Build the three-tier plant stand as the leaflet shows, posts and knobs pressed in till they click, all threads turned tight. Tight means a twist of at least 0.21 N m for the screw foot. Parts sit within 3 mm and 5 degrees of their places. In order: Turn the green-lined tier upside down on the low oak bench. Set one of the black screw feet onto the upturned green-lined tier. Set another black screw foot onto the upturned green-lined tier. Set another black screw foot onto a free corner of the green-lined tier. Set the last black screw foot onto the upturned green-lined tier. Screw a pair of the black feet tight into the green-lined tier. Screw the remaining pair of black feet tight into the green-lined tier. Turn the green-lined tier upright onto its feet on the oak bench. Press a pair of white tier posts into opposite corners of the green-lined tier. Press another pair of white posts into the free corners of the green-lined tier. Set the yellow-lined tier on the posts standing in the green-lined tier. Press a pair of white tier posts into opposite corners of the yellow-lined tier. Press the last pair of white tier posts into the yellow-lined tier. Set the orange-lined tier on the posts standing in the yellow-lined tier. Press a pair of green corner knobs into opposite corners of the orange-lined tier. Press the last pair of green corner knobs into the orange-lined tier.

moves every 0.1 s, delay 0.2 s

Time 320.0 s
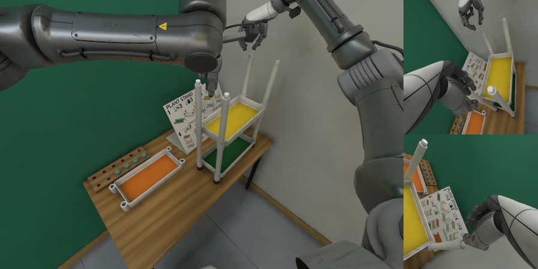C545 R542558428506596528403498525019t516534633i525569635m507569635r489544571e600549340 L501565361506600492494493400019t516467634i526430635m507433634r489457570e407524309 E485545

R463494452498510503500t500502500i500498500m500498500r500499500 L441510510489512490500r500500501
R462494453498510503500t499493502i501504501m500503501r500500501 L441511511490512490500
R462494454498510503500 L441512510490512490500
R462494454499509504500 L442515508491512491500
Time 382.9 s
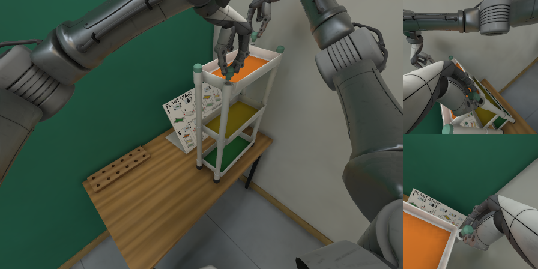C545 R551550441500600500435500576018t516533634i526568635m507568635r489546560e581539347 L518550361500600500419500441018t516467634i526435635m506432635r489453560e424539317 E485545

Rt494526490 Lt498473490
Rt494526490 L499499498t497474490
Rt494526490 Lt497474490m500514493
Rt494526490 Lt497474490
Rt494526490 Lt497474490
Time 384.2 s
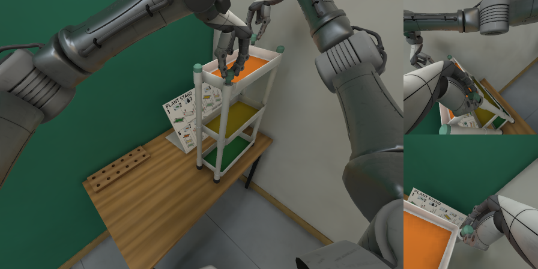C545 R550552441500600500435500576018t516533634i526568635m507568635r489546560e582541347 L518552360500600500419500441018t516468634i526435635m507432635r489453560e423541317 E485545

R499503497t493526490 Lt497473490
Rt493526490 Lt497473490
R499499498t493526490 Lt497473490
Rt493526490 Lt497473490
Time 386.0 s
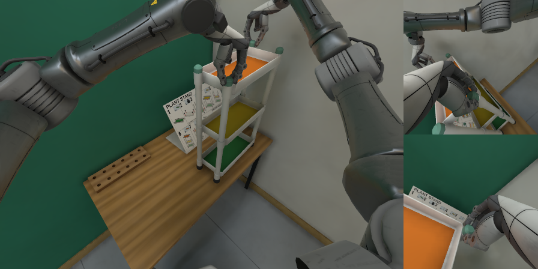C545 R550557442499600502435498576018t516534633i526567635m506568634r489546560e584547348 L518557362501600502419502441017t516467633i526435635m506432634r489453560e422545319 E485545

Rt503531487 Lt503468487
R500514501t503531487 L499514502t503469487
R500509501t503531487 L499509502t503469487
R500505501t503531488 L499505501t503469487
R499500500t503531488 L499500501t503468488
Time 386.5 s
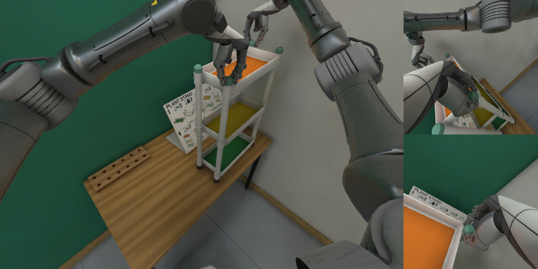C545 R550557442499600502435498576018t516534633i526568635m506568634r489546560e583546349 L518557362501600501419502441017t516467633i526435635m506432634r489453560e422545319 E485545

R499496500t503532488 L499497500499500501500t503468488
R500493499t504532487 L499494500t503468487
R500492498t504532487 L499493498t504468487
Rt504532487 Lt504468487
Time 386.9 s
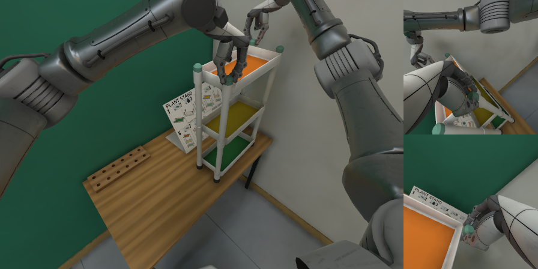C545 R550556441500600500435500576018t516534634i526568635m506568635r489546560e582544347 L518556361500600500419500441017t516467634i526435636m506432635r489453560e423543317 E485545

Rt504532487 L499496496t504468487
Rt504532487 Lt503468487
Rt504532487 Lt503468487m500516493
Rt504532487 Lt503468487
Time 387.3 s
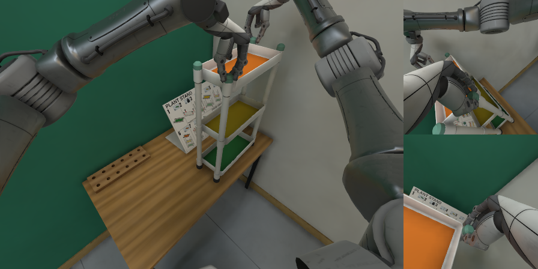C545 R550555441500600500435500576018t516534634i526568635m506568635r489546560e583544347 L518554360500600500419500441017t516467634i526435636m506432635r489453560e423542317 E485545

Rt504532487 Lt503468487
R499498497t504532487 Lt503468487
R499500497t502517495i498492498m500492497 L499501498t501483495i498508497m500508497
R499504497t500499500i500499500m500499500 L499504498t500499500i500501500m500501500
R499505498i500501500m500501500 L499505498t500501500i500499500m500499500
hold
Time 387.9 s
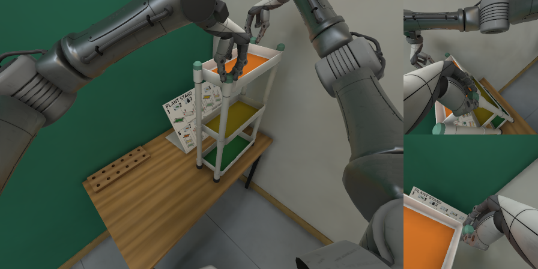C545 R550555441500600500435500576019t516533634i526568635m506568635r489546560e583544346 L518555361500600500419500441018t516468634i526435636m507432635r489453560e422543317 E485545

Rt500501500i500501500m500501500 Li500499500m500499500
Rt500500499i500501500m500501500 Lt500500499i500499500
R499494498t499496500i500505500m500505500 L500494499t499504500i500495500m500496500
R499484498t499493500i499507500m501508500r500498505 L500484498t499507500i500489499m500492500r500502505
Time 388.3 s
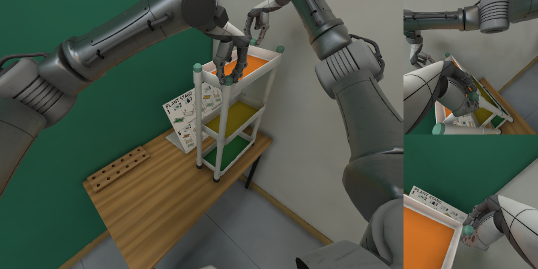C545 R550556441500600500435500576023t515531634i526570635m506570635r489546560e583545347 L518556360500600500419500441022t515469634i527433636m506429635r489453560e422543317 E485545

R497473496t499496500i500504500m501504500 L500472496t499503500i499493499m500495500
R494466493t499496500i500504500m501504500r500498507 L501464491t499503500i499494500m500495500r500502507
R490460489t499495500i500506500m500506500r500499506 L504458485t499505500i499495500m500494500r500501505
R486455486t499492500i499509500m500509500r500499505 L506453479t499508500i500492500m500491500r500501505
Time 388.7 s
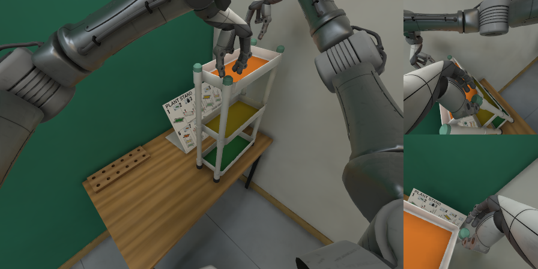C545 R550547440500600500435500576034t514525634i526576635m507576635r489544565e580538347 L518547359500600500419500441035t515474634i526424635m507423635r489455566e424537316 E485545

R484454484t498490500i499511500m500511500r500500503 L508451477t498510500i500490500m500490500
R484456484t499492500 L507453477t499508500i500491500m500492500
R486464486t499495500i500504500m500504500r500500501 L506462480i500495500m500496500r500500501
R489474489 L504472485m500499500
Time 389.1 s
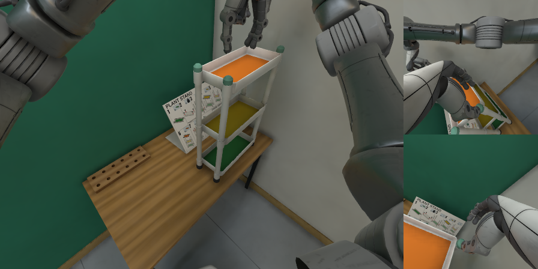C545 R544530435500600500435500576056t513515634i525588635m507588635r489544570e575528346 L522528351500600500419500441056t513484634i526413635m507411635r489456571e429524315 E485545

R493485493 L502483491t500501500m500501500
R497493496
L500498499
L499499499
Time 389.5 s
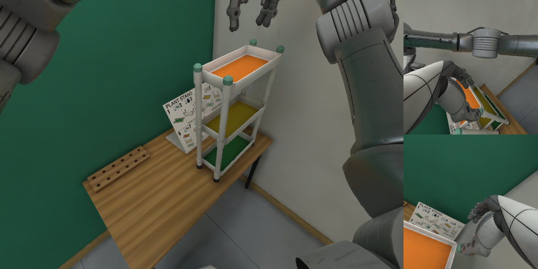C545 R541522433500600500435500576059t512513634i525588635m507589635r489543571e572523346 L523520348500600500419500441059t513487634i526412635m507411635r489456571e431518314 E485545

hold
R499499497
hold
R498499497
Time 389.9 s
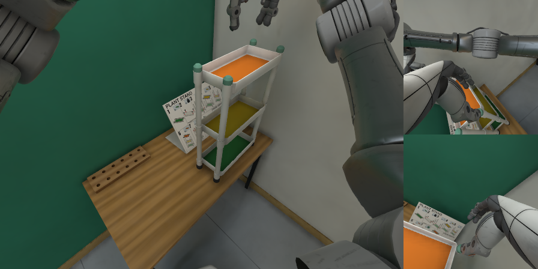C545 R541522433500600500435500576059t512513634i525588635m507589635r489543571e572523346 L523520348500600500419500441059t512487634i526412635m507411635r489456571e431518314 E485545

hold
hold
R499499497
hold
hold
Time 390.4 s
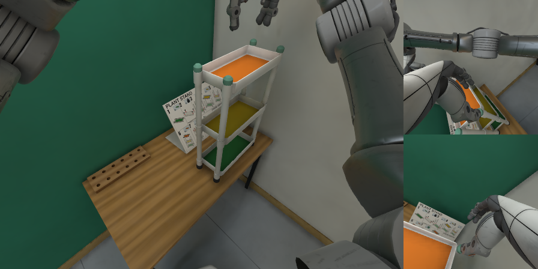C545 R541522433500600500435500576059t512513634i525588635m507589635r489543571e572523346 L523520348500600500419500441059t512487634i526412635m507411635r489456571e431518314 E485545

hold
hold
hold
R499499497
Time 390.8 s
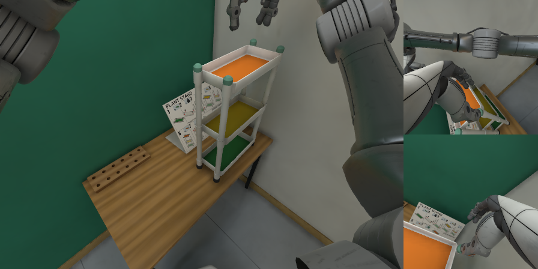C545 R541522433500600500435500576059t512513634i525588635m507589635r489543571e572523346 L523520348500600500419500441059t512487634i526412635m507411635r489456571e431518314 E485545

done
